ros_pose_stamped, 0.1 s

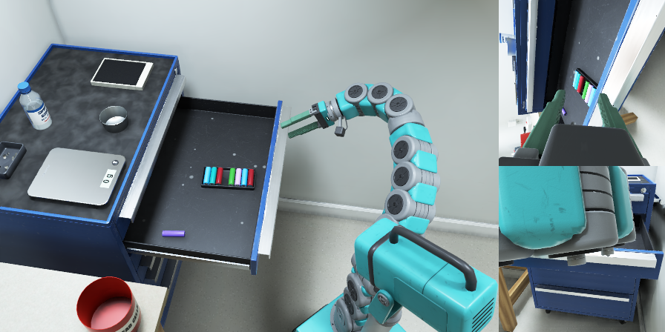R 548 -79 903, 46 75 -48, -21 -43 -88, 46. Camera -169 590 1926, 51 -37 -78, -59 -81 0
pose: {position: {x: 0.5484, y: -0.0789, z: 0.9030}, orientation: {x: -0.833, y: 0.214, z: -0.151, w: 0.487}}
gripper: {position: 0.0458}

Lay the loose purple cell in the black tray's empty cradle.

pose: {position: {x: 0.5546, y: -0.0451, z: 0.9076}, orientation: {x: -0.862, y: 0.236, z: -0.159, w: 0.419}}
